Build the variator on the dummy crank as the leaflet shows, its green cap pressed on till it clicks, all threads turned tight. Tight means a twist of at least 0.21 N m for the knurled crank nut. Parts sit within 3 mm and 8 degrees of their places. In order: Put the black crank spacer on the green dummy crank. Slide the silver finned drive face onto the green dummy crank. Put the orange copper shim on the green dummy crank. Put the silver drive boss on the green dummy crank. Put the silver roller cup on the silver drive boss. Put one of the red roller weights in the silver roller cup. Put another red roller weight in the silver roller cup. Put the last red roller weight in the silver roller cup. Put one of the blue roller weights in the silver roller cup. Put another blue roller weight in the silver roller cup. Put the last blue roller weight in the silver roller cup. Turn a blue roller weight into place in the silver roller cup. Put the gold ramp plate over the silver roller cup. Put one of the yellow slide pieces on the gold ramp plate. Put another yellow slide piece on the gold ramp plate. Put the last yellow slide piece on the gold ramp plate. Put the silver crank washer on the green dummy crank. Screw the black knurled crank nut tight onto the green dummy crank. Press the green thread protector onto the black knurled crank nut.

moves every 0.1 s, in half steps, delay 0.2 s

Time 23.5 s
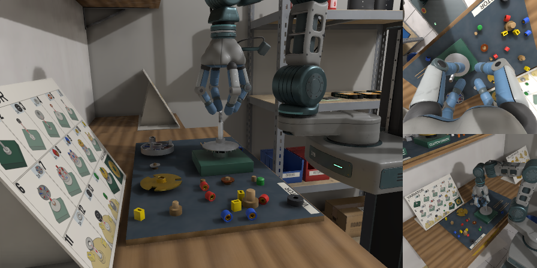C513 R511527430500600500408500461037t500472657i528500657m500528658r472500657e572450469

R502600455500470500500
R503592461498476501500
R504574470498482501500
R503554480498488501500
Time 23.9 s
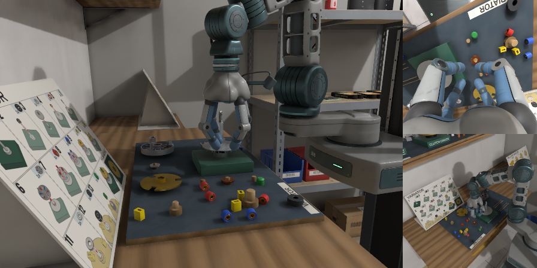C513 R512546419500600501419501442037t500472657i528500657m500528658r472500657e564450460

R501534490
R501520497
hold
hold
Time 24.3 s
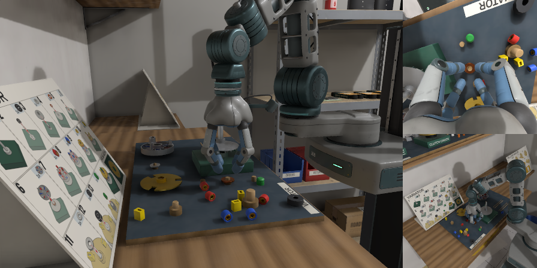C513 R512557415500600501423500436037t500472657i528500657m500528658r472500657e558451454

hold
hold
hold
R498514501t500504500i496500500m500494499r504500500
R499526503
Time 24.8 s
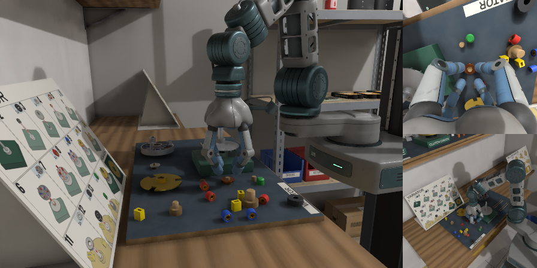C513 R512557415500600500423500436037t500472657i528500657m500528658r472500657e558451454

R500528500t500504500i496500500
R501522502t500501500i499500500m500499500
R501512502t500503499i495500498m500495498r505500498
R500504500t500502500i498500500m500499500r502500500
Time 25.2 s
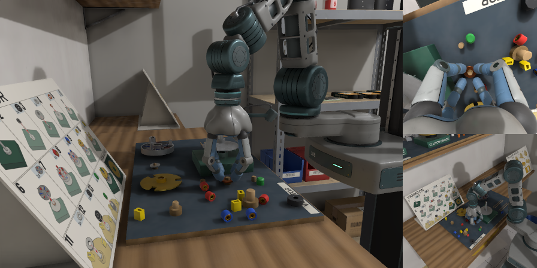C513 R512562416500600500423500436027t500476657i524500657m500523657r476500657e555452452

Rt500504498i493500497m500494497r506500497
Rt500508496i487500494m500487494r513500494
Rt500501500i499500500m500499500r501500500
Rt500500502i501500503m500502503r498500503
